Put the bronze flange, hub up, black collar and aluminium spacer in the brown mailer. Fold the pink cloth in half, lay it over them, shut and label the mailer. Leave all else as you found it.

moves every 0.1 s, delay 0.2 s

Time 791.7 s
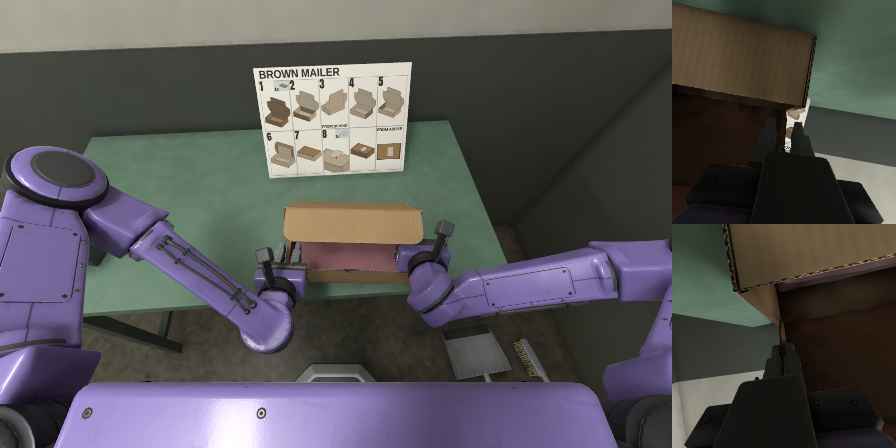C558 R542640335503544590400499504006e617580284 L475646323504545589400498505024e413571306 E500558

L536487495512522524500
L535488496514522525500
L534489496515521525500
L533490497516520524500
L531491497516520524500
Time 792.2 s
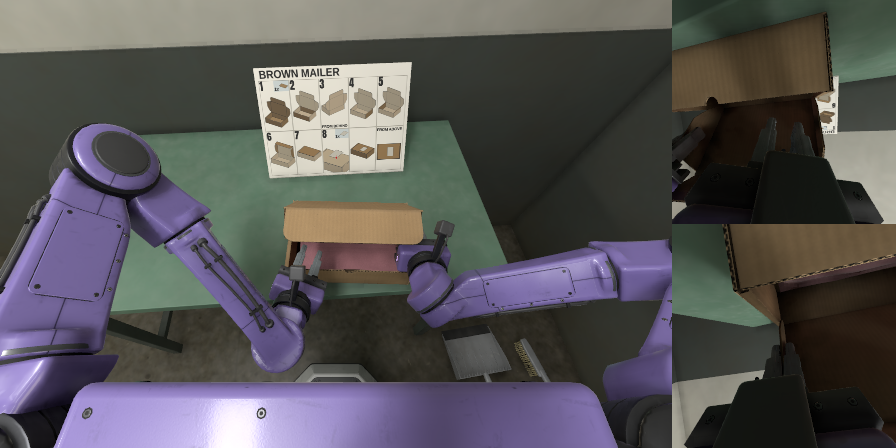C558 R542640335503544590400499504006e617580284 L487642320518535592410469529024e432566310 E500558

L529492497517519524506
L526494497518518524500
L523495497519517524500e535493493
L520497496520517524500e525500495
L517498495520516524500e515507497
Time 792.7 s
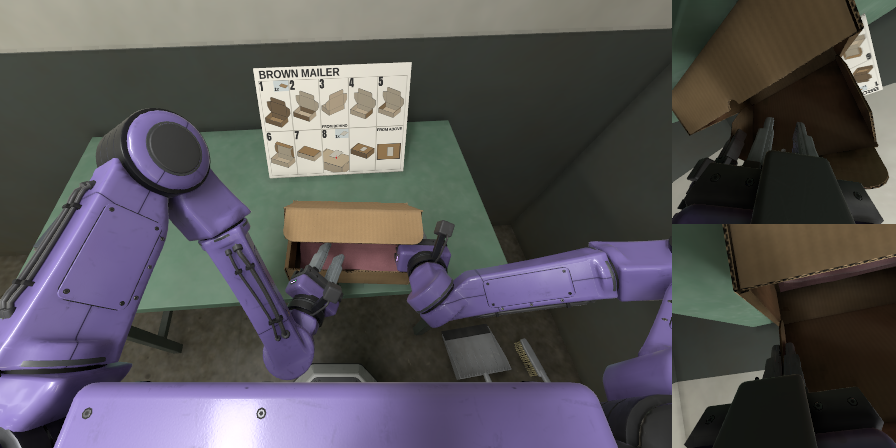C558 R542640335503544590400499504006e617580284 L499638318532523592434436539030e450559309 E500558

L512500493521515523500e511510499
L508500491522514523500e509513499
L503499488523513522500e509513499
L499495484524513522500e508509499
L494483480524512521500e500501500
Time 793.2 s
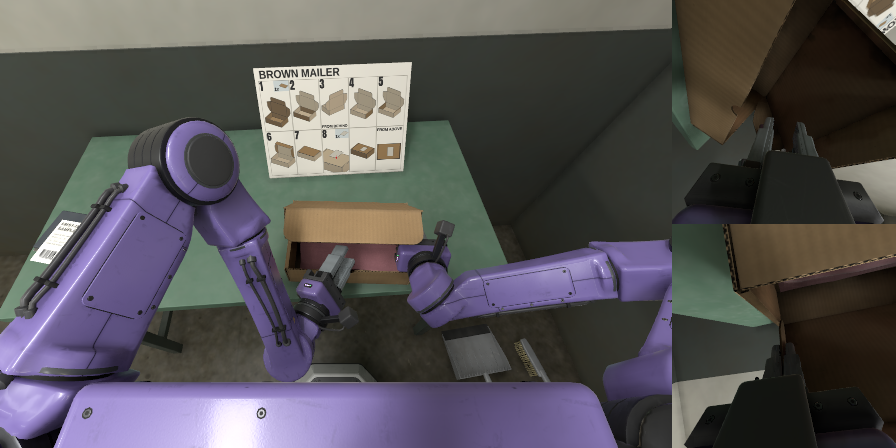C558 R542640335503544590400499504006e617580284 L505638316546511588466411529030e457561307 E500558

L493471479523510519500e487494503
L495460482518507515500e469486506
L498455489514505510500e461479506
L501455495509503506500e466473502
L505461502506502503500
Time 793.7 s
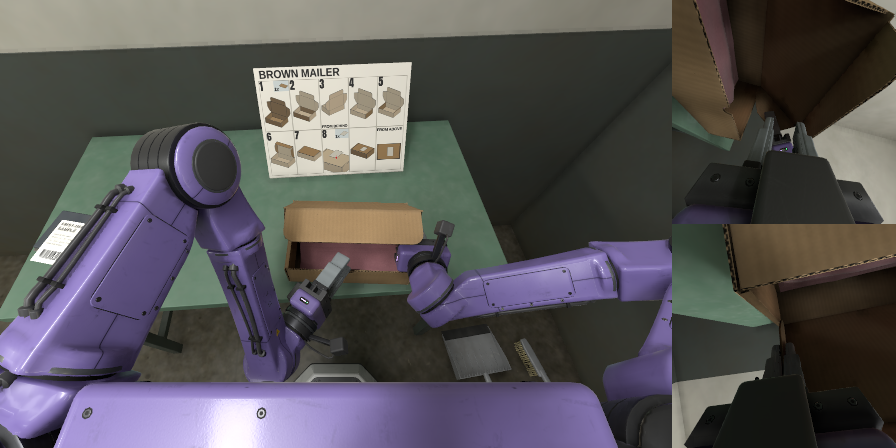C558 R542640335503544590400499504006e617580284 L504631310557499582494400503030e456561308 E500558

L512473513
L518485523
L523493531
L523497531
L518498525
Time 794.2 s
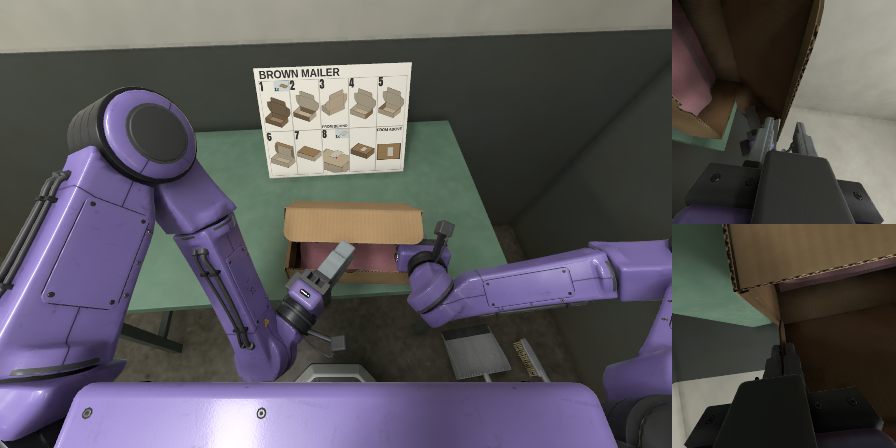C558 R542640335503544590400499504006e617580284 L506618311560496580500400495030e447552308 E500558

L512499517500500500470
hold
hold
hold
hold
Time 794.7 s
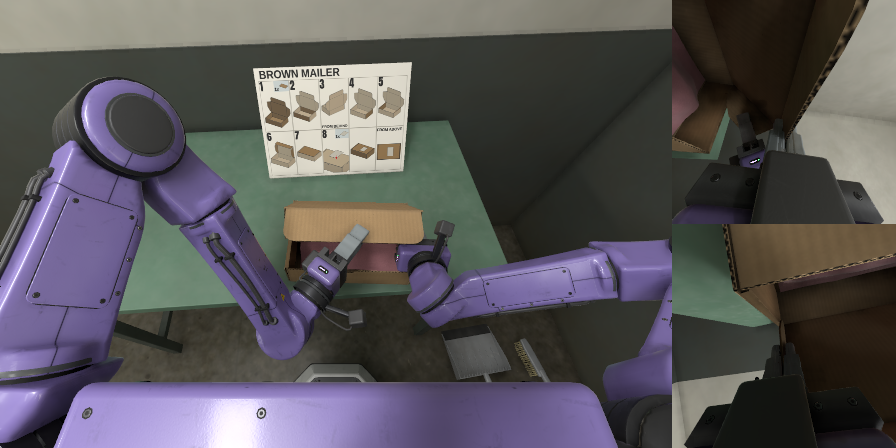C558 R543640335503545589400499504006e617580284 L512617319560495580500400495006e446550307 E500558

hold
L501500502500500500514
L500500500500500500511
L500500495499500500500
L499500490
L500500490
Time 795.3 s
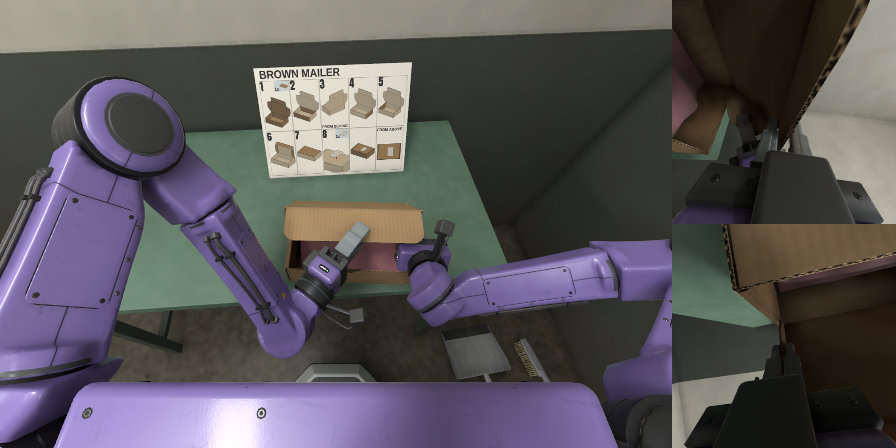C558 R542640335503545589400499504006e617580284 L513617320560495580500400494017e446550307 E500558

L500500494499500500500
hold
hold
hold
L500500500500500500483
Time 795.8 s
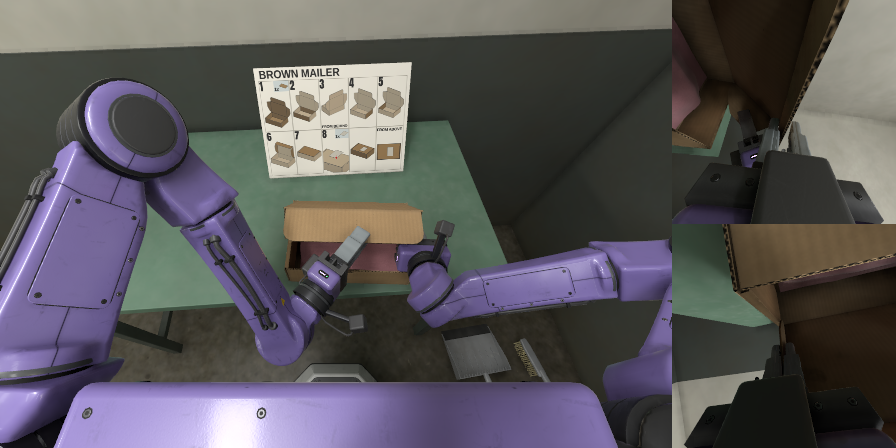C558 R542640335503545589400499504006e617580284 L512617317560496580500400496017e446550307 E500558

hold
hold
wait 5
R499503499499500500518
R499503498
hold
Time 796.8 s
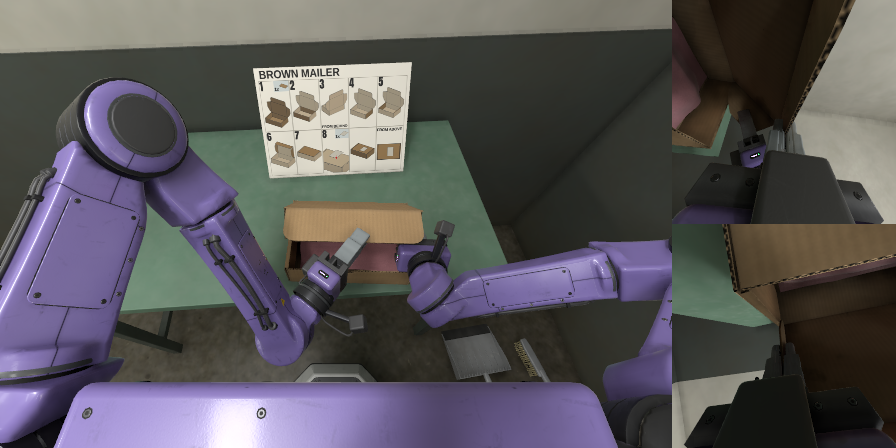C558 R542640335503545589400499504006e617580284 L512617317560496580500400496006e446550307 E500558

R500502496
R499506484
R499512471
R498517459499499500500
R501518457499500499500e493513504
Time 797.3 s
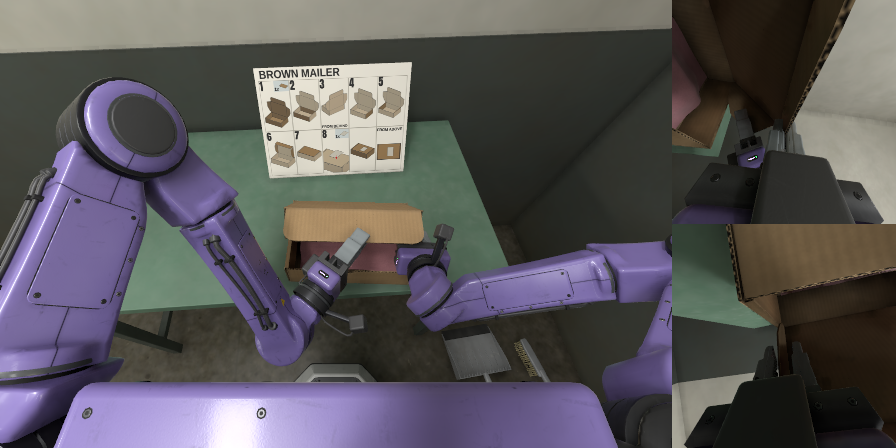C558 R542641332503545589400499504024e616581284 L512617317560496580500400496006e446550307 E500558

R518512473498505496500e496495506
R538504495498511493500e502481502
R557496514496517491500
R568491523494520491500
R572486525492523492500
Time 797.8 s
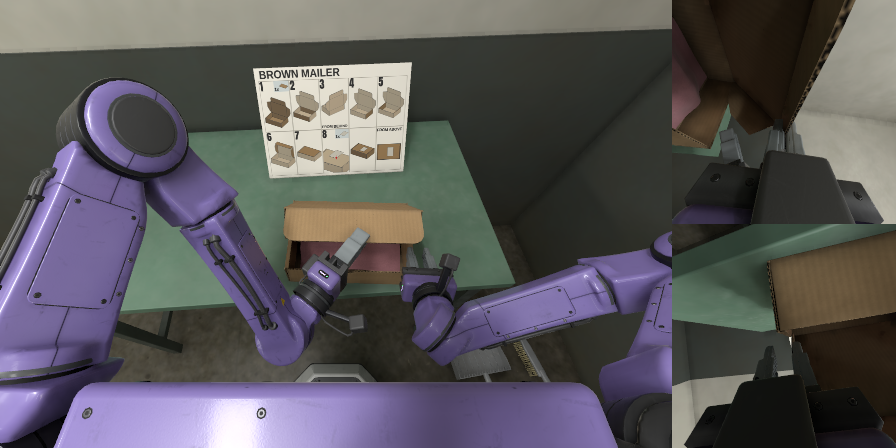C558 R548646322509547588400503509024e616582284 L513617317560496580500400496006e446550307 E500558

R571481525491524494500
R565475526488523497500
R556470527486521501476e520479464
R537465530484515504500e513481474
R516461533483508507500 L500500500501500500500
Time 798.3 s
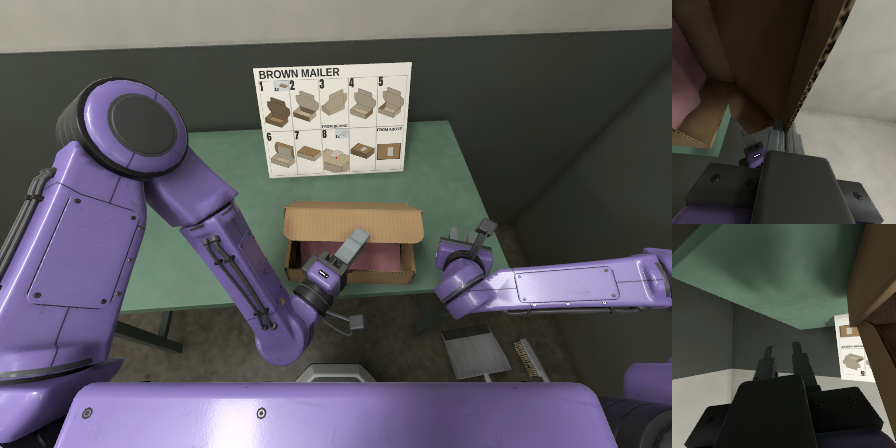C558 R573640331537554576407514535023e624572274 L512617317560496580500400496006e446550307 E500558

R490458534483500509500 L500502500506500500500
R470458535483494510500 L500505501511500500500
R453460531483489511500 L500507502516500500500e515523504
R443465528482487511500 L500508503518500500500e503534507
R435471522481486511500 L501508504519500499500e490543509
